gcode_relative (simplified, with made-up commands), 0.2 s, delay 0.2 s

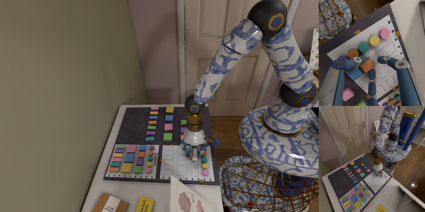R 438 146 27, 0 26 -97, 87 48 13, 34, tips 0 -25 146, 20 12 146, -22 14 146. Base. Camera 473 565 715, 14 -72 -68, -99 -9 -11

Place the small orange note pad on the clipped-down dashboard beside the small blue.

G91 G1 X2.2 Y-0.2 Z7.5 A0.0 B0.0 C0.0 S37.7
M100 (thumb) 0.0 -1.3 0.5
M100 (index) 2.3 1.5 0.0
